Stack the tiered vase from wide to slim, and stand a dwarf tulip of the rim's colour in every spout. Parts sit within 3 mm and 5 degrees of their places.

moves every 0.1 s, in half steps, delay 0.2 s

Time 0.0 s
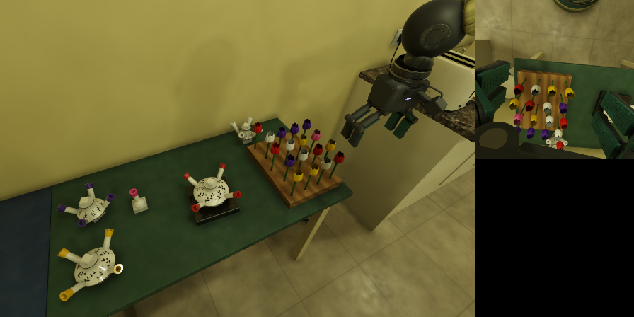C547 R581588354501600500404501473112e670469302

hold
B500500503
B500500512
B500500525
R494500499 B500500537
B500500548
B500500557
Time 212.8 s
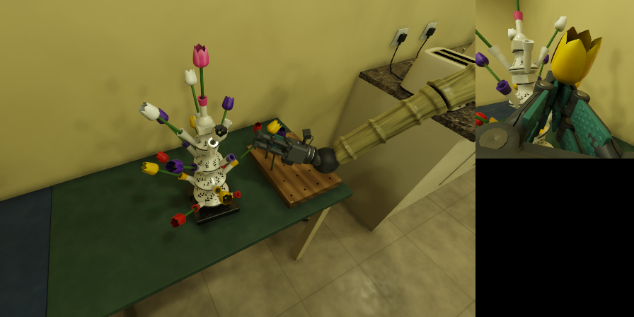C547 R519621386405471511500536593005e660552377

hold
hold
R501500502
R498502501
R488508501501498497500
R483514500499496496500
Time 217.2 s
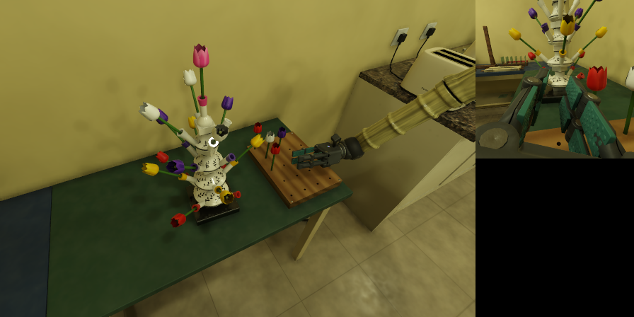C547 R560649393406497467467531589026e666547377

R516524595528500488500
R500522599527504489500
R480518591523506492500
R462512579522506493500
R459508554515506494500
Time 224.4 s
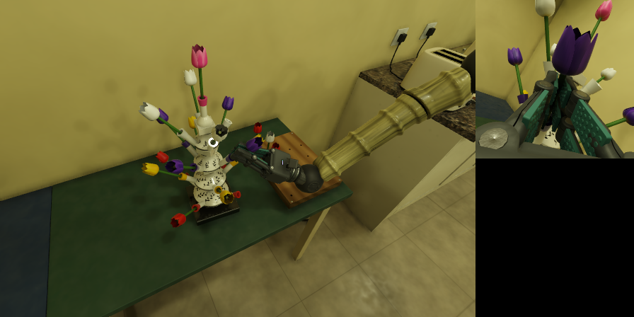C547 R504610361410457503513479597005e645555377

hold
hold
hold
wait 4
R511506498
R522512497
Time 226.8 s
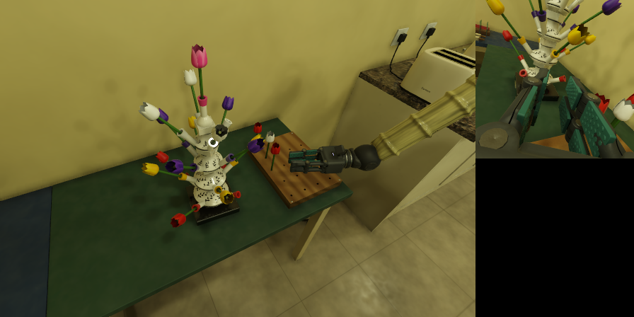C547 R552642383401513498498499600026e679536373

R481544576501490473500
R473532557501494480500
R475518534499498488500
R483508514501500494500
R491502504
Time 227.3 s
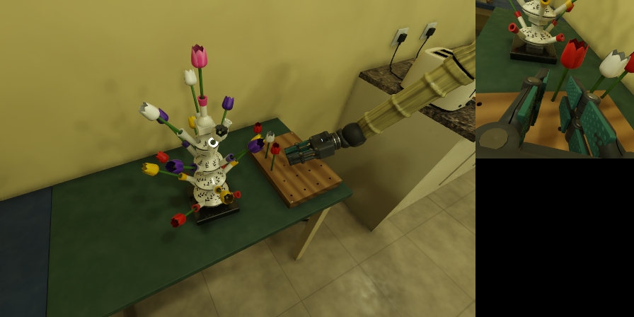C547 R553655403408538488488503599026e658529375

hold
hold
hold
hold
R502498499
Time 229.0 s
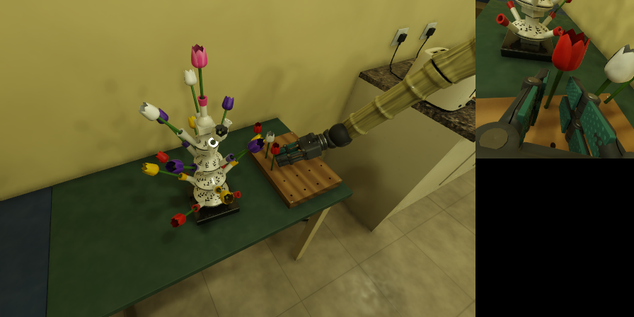C547 R542660404409540487487503599026e648534375

R493502497
R497500499500500500500
hold
R499500498500500500474
hold
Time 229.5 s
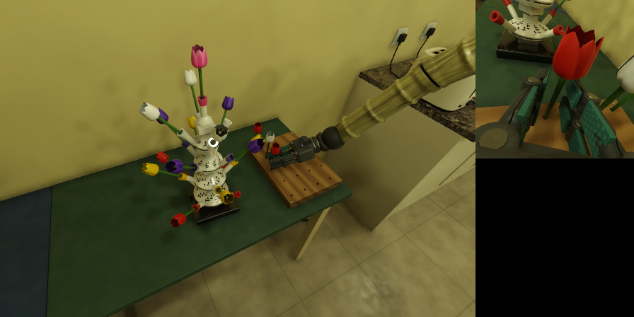C547 R538662403409540487487503599026e644536375

R502498499
hold
hold
hold
hold
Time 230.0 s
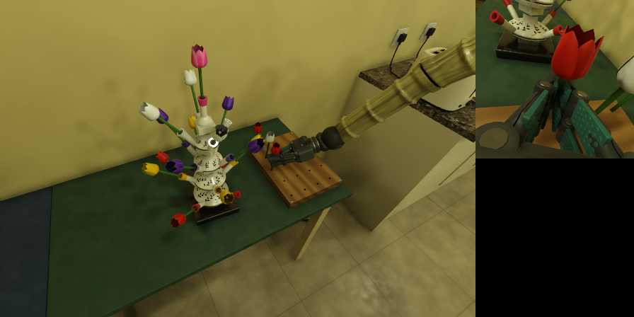C547 R538662403409540487487503599005e644536376

hold
R500486500
R500472500
R502452499
R499436496503498501500
R496434476510492508500
R491442455517484515500
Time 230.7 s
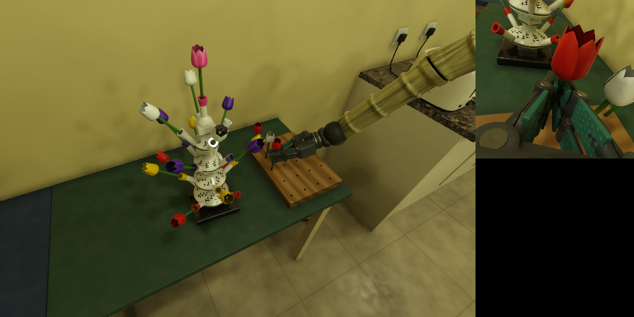C547 R538655403409540488488503599005e646532375

R489460445522480519500e526496499
R487474441522478521500e518510502
R484484441522478521500e513522505
R486492444522478521500e509526506
R486498444520478523500e502530506
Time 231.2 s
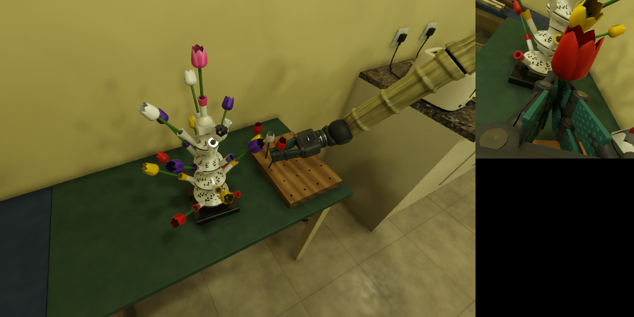C547 R535642389406528478472479594005e654528374

R486500447520478523500e494534506
R484502448520478523500e485532506
R482502449520476523500e482532505
R482504449520476523500e482534505
R484504448520478523500e479536505
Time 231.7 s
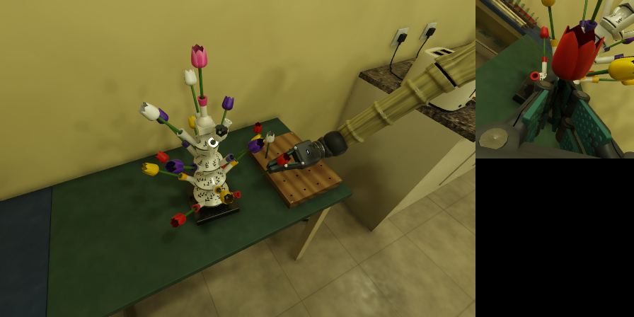C547 R532642376408515465462457582005e653534376

R481504447518478524500e478532503
R480506446517478522500e469528501
R477504445517480522500
R477502448515484519500
R481498457512488514500
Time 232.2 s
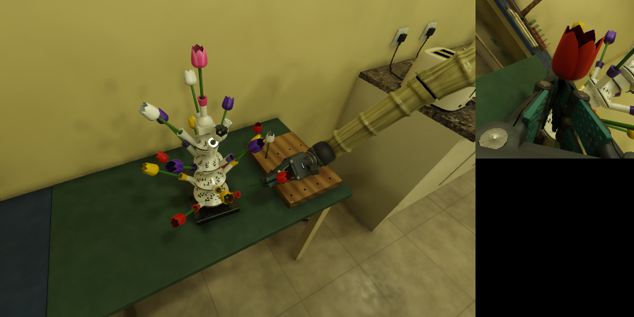C547 R527644361415503447458435563005e646543377

R487500470507490507500
R492500484
R497498495501498502500
hold
hold
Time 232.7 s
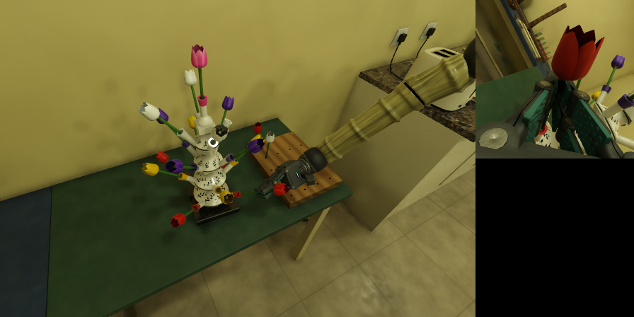C547 R523644353420500440459427555005e641547376

R492504503
R486510505
R485514506
R483514507
R481516508500502500500
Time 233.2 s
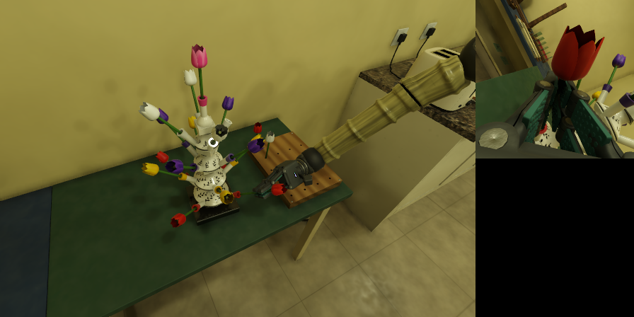C547 R521645354420500440459427554005e639548376

R477520508
R473522511
R471524510
R475520510
R483514507
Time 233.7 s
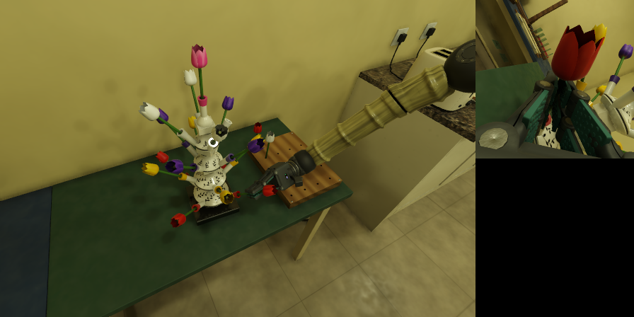C547 R514651356420499440460426555005e632555375

R489508502
R494506502500500500520
R496502501
hold
hold
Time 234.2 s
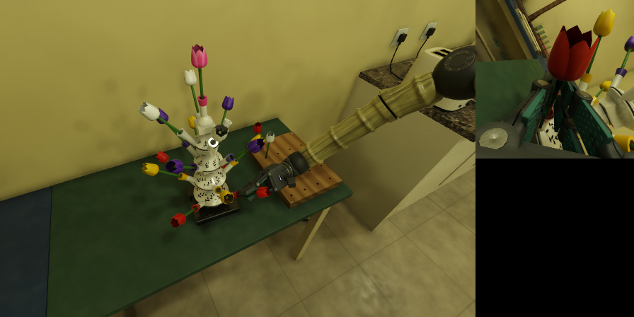C547 R511654358420499440460427555025e629558375

R500500500
hold
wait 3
R509500506
R522500514
R537500526
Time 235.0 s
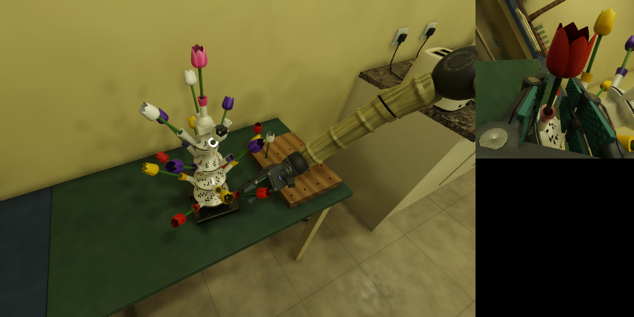C547 R511654358420499440460427555026e629558375

R547498534499500498500e522488504
R556498547494500492500
R561500555488500482500
R562502559483500478500
R559502562482502473500
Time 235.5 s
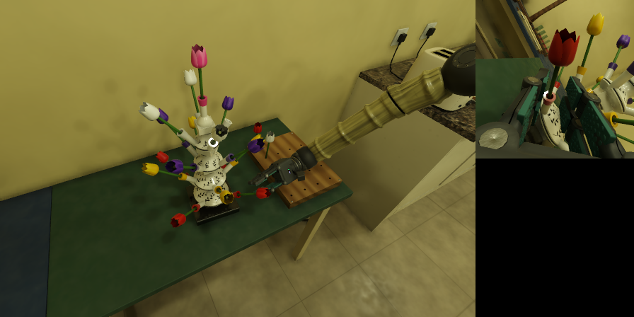C547 R522654366420501441458429556026e635555376

R554504562481504472500
R549506558483504471500
R546508558483506471500
R543508560484508472500e496480498
R540508562485510471500
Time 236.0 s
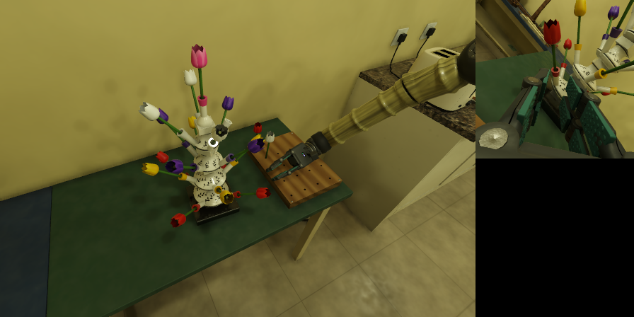C547 R538655383420511441444452567026e640549376

R537510565485510471500
R536512567486512473500
R532512572486514473500
R524510578488516475500
R512508581489518476500
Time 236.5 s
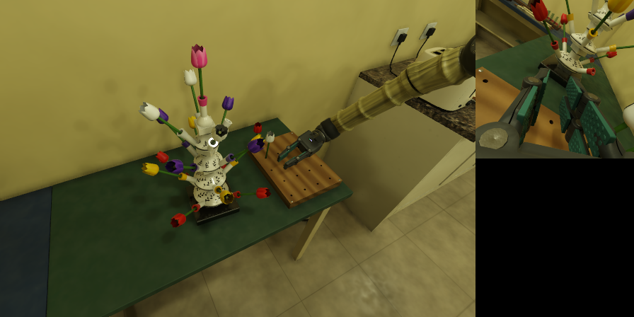C547 R550658403419526447442481579026e639546376

R489498577491518480500
R471488568493516483500
R465484545497512488500
R472486523498508494500
R484490508
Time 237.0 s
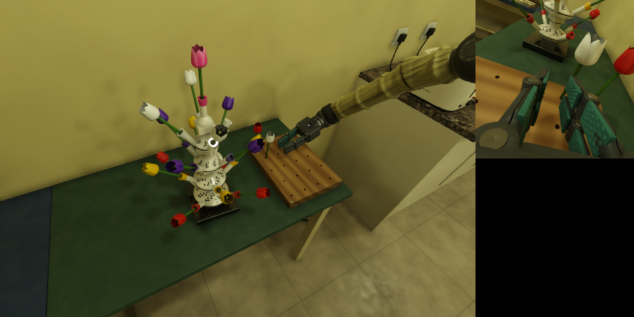C547 R550658422418537455451498587026e634548376

R494496502
R497500499500500500500
hold
R496500498
R483506490
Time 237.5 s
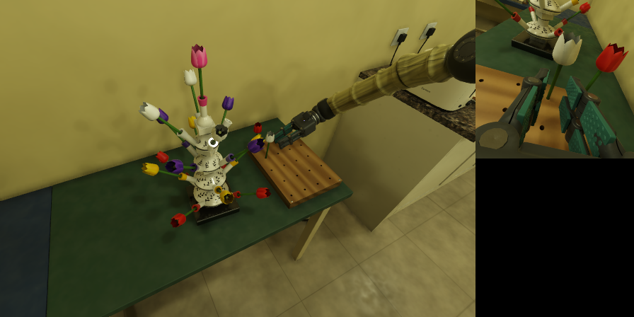C547 R546657426418538457454501589026e631548375

R468514481
R454520475
R450522476e464514493
R463518481
R479510487
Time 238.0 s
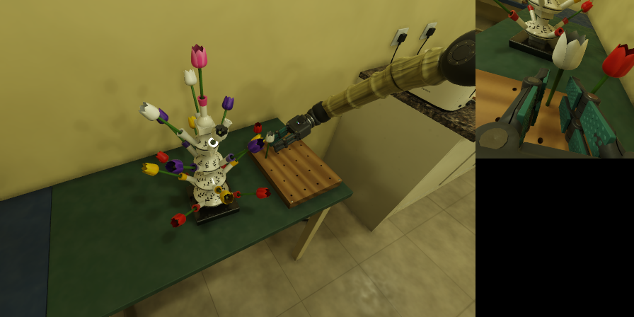C547 R538660422418538457454501589026e625550374

R491502494
hold
R496500498
R497500499502500499474
hold
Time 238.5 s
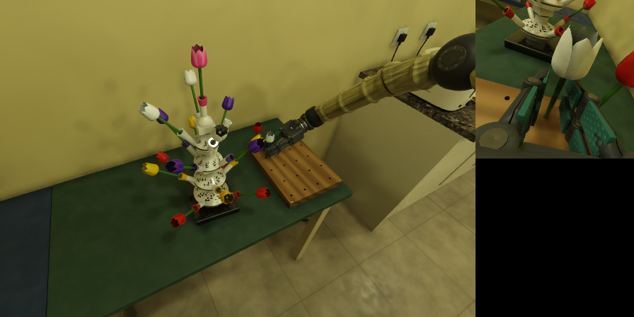C547 R534662419418538457454501589026e624551374

hold
R502498499
hold
hold
R502486499
R502470499
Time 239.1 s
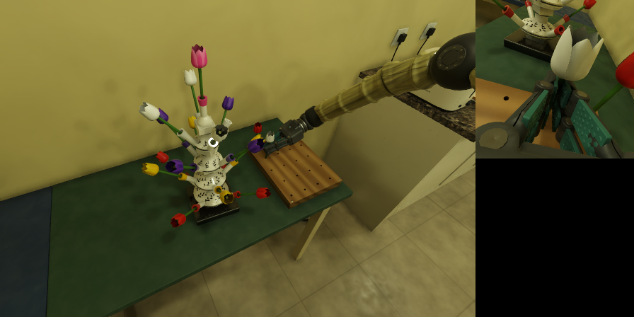C547 R534662419418539457454500589005e623551374

R502450499499500498500
R501434497
R491422487
R479414476
R472412466503500505500
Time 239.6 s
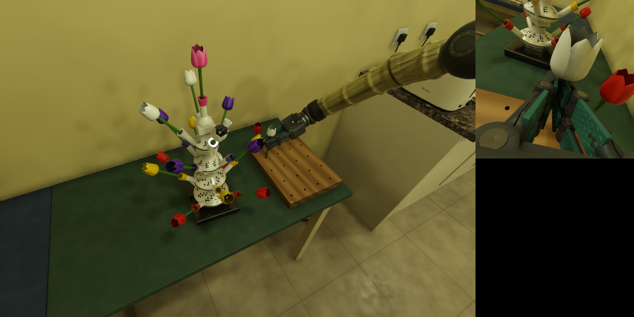C547 R534651419418539458455501589005e626538373

R471410464505500511500e515426487
R473410463506500515500
R473410463506500520500
R474412462505498525500
R474410462502496528500
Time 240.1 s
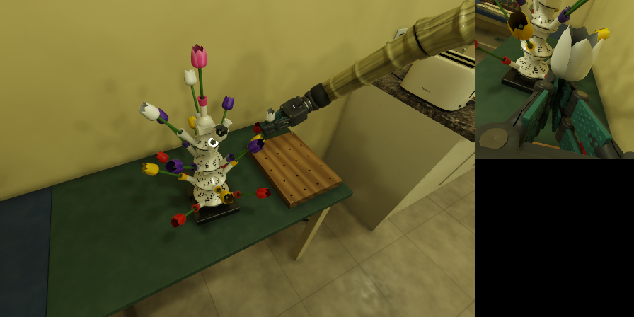C547 R527629411415535460455495589005e630521370

R473412460496494527500
R471412457492492527500e521488498
R471414454489490527500e512492499
R471416454484490526500
R470418453480490523500
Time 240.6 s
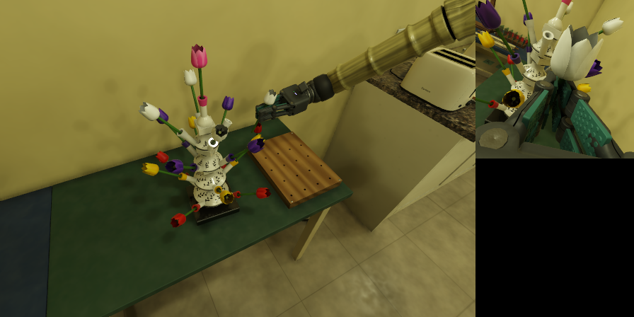C547 R519602399411511456455484588005e640513369

R469422451480490521500
R470430455481490515500
R472440459483492511500
R478456471490496507500
R487472480
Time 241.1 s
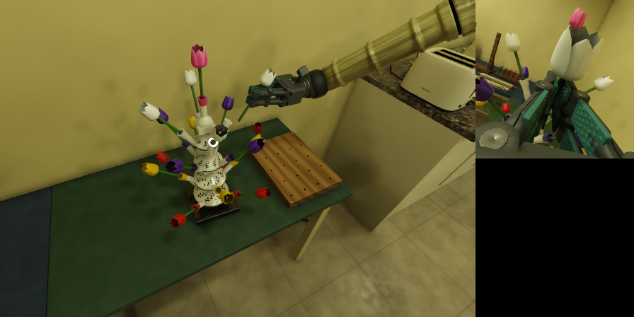C547 R512583387415489449450490586005e642512369

R493488490
R498496497498500501500e493496497
hold
hold
R499500498
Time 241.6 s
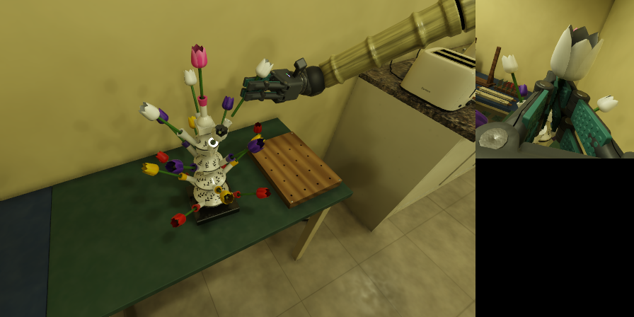C547 R509576383416483448449492586005e641510368

hold
hold
R498502497
hold
R499500498
hold
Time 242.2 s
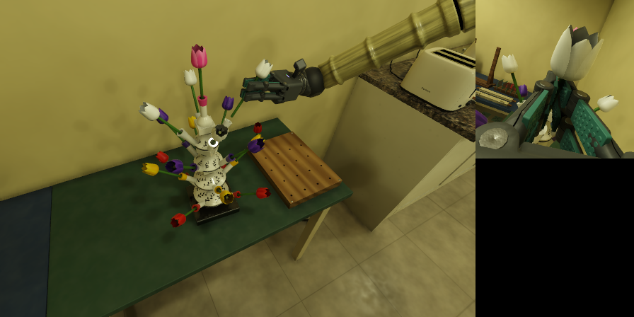C547 R509576383416483448449492586005e641510368

hold
R495504496
R493512493499502503500
R490516492
R488518493
R486520493
R482526491
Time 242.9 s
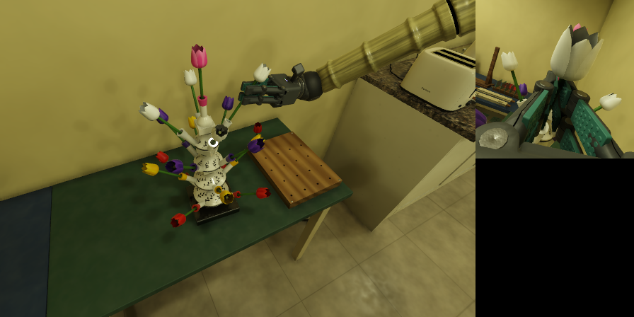C547 R507578382416482449450492586005e640512369

R479530490
R480532492
R483526492
R487518495
R492510496
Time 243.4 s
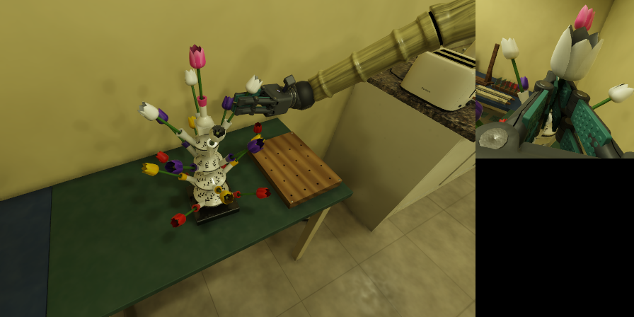C547 R503586380416482449449492586005e634518370

R495506496
hold
hold
hold
R499500498
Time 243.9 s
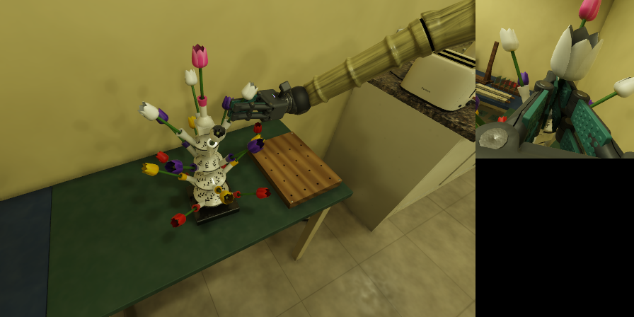C547 R501589379416482449450492586005e632520370

hold
R498500501500498500500
hold
hold
hold
hold
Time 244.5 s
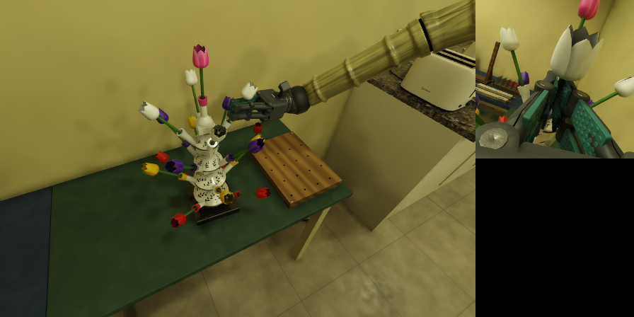C547 R500589379416482448449492586005e632520370

hold
hold
R499498498503500501500
hold
hold
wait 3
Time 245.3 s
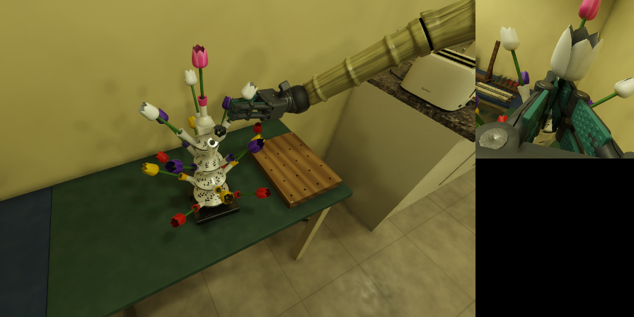C547 R500589379416483448449491585005e632520370

hold
hold
R500500500500498500520
hold
hold
R499498498
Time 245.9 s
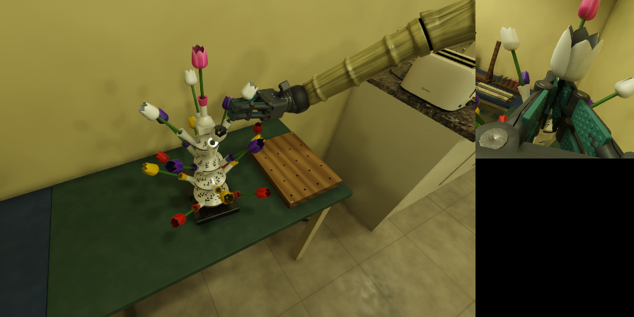C547 R500589379417483447448491585012e632520370

hold
hold
hold
R509502506
R521504513
R536508521
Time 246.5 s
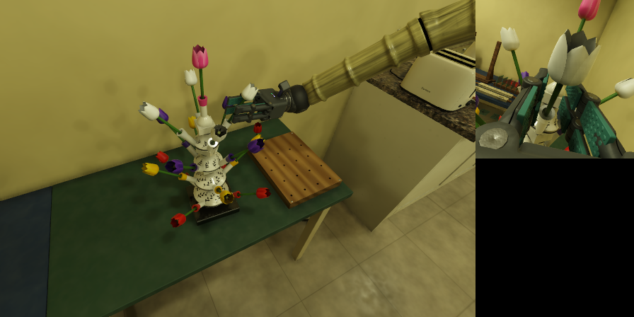C547 R500589379417482447448491585026e631520370

R549512530500502500500e529500504
R560522542498510494500
R566532552495518486500
R571546551495524482500
R570556549495528479500
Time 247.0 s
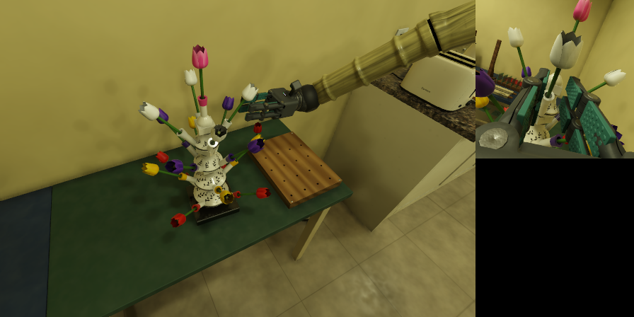C547 R511592387415484450451492587026e639520371

R564560544497530478500e555490499
R559564540498532479500e549492498
R552568537499532481500
R547572538499532481500
R542576537500534483500
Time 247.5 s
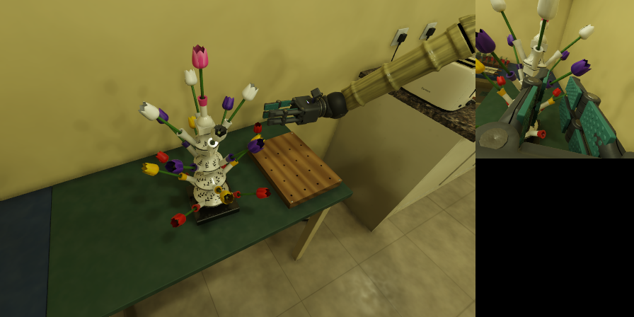C547 R529608400403499475475503597026e655519372

R535580537500534486500
R524588539501534487500e518544509
R514592542501536487500e501552512
R503594547500536490500e487562513
R495592549502532492500
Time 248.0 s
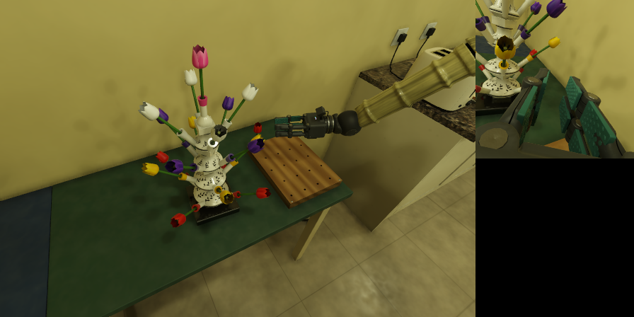C547 R540632412402514510510504599026e664530374

R485586549501528494500
R478578546501524497500
R479558536502518499500
R484538526502512499500
R489516512
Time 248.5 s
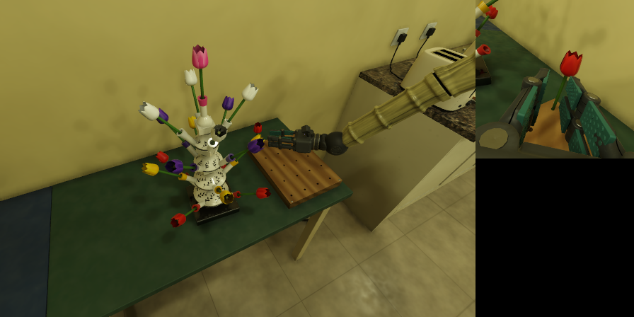C547 R538654424408519533534503594026e657545377

R494502502
hold
hold
hold
hold
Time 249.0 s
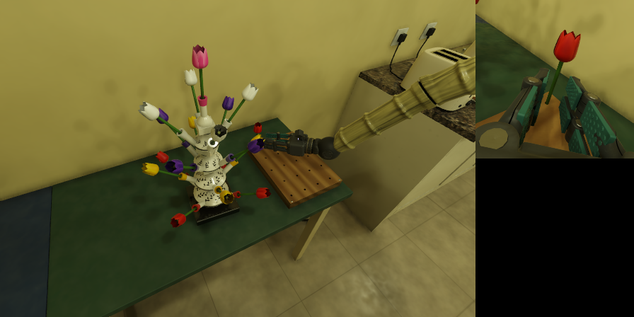C547 R536659428410520538539502592026e653550377

R501498502
hold
R502498499
hold
R500498500
hold
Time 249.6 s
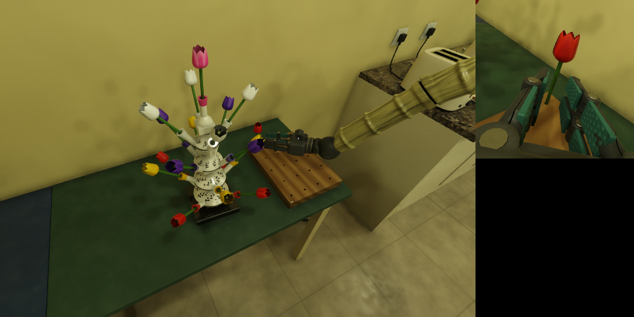C547 R536659428410520538539502592026e653549377

R489502502
R471506510
R456508517
R447510521
R453508520
R466506511
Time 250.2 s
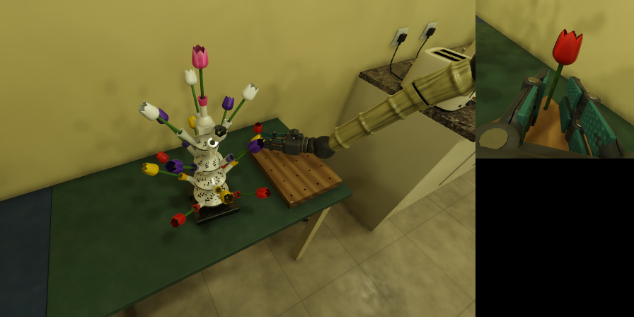C547 R530660430409519538539502592026e648552377

R483502507
hold
R497498499
R498498497500500500474
hold
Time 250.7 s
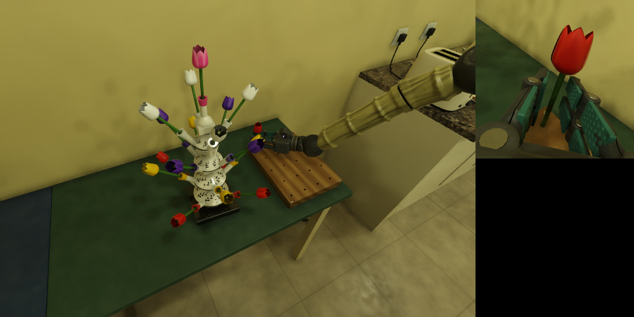C547 R523662434409519538539502592026e641555377

R503500501
hold
hold
hold
R500486500
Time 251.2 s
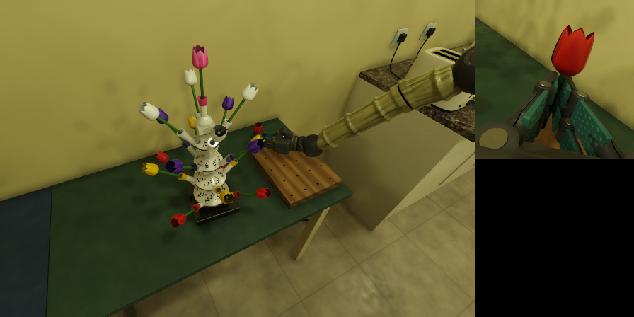C547 R523662433409519538539502592005e641555377

R500470500e504472499
R502450499
R501438497498500501500
R495444496489498505500
R487460492478496510500
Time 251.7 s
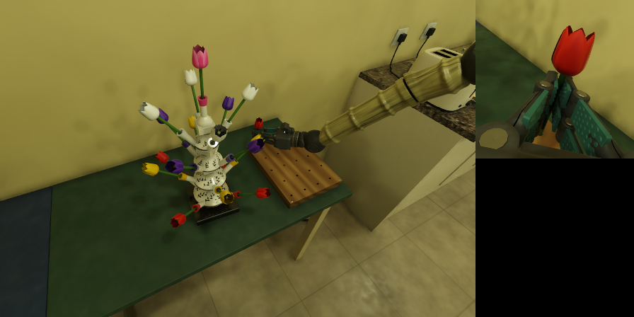C547 R523654434410519538539502592005e643550377

R482472491472494512500
R478478486470494513500
R475482481467496512500
R474486479467496512500
R471488479469496511500
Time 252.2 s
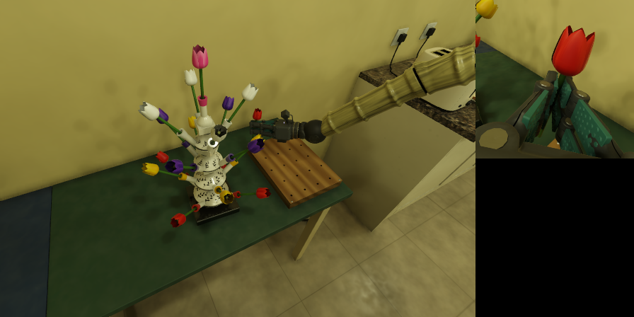C547 R519645431406518530534527590005e647545377

R471492479469498511500
R470494477467500512500e483506500
R468496474467500512500
R464498469469502511500
R462500465471504510500
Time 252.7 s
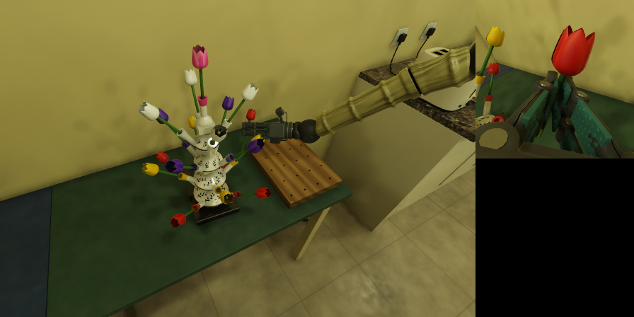C547 R511642425404516523528558577005e644547377

R459502465473504511500
R460504466477504508500
R467504472485504506500
R478502479491502504500
R489500488
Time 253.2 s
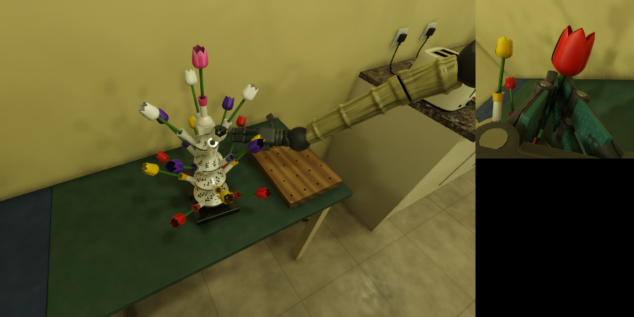C547 R500643416403513522524577559005e639551376

R497500495
R499500498
hold
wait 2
R496504493
R493510486
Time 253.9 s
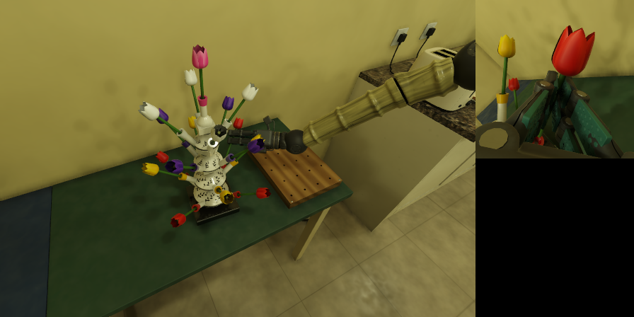C547 R498643414403512522523579557005e638552376

R492514484
R492514484499500498500
R491516480
R490518475500500500500
R488522472
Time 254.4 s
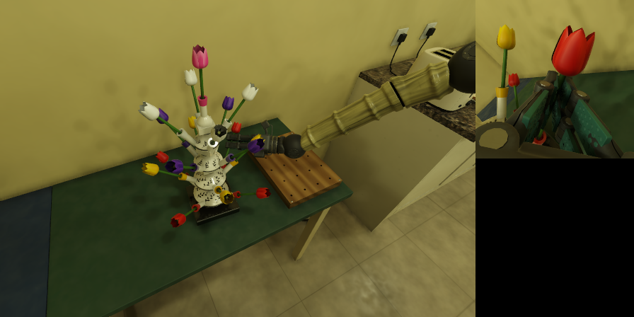C547 R496647410403513522524579556005e636555376

R488524472
R490520475
R492512481
R494508487
R496506491500500500520
